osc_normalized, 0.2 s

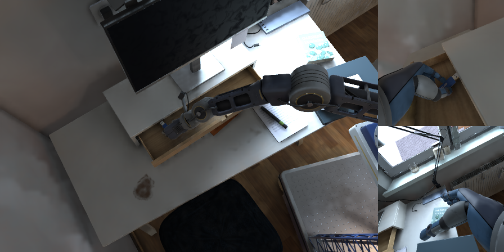R 621 13 321, 13 90 -43, 92 -27 -30, 81, tips 13 -10 103, 18 89 104, 3 90 105, -11 90 102. L 489 858 71, 41 24 -88, 51 -86 0, 7, tips 14 -25 104, 13 -53 105, 5 -38 55, -9 -36 49. Camera 84 819 1038, 38 -4 -93, -24 -97 -6

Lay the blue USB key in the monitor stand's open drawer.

[0.000, -0.001, 0.000, 0.000, 0.000, 0.000, -1.00, 0.000, 0.000, 0.000, 0.000, 0.000, 0.000, 0.000, 0.000, 0.000, 0.000, 0.000, 0.000, 0.001, 0.001, -0.050, 0.000, 0.000, 0.000, 1.00, 0.000, 0.000, 0.000, 0.000, 0.000, 0.000, 0.000, 0.000, 0.000, 0.000, 0.000, 0.000]
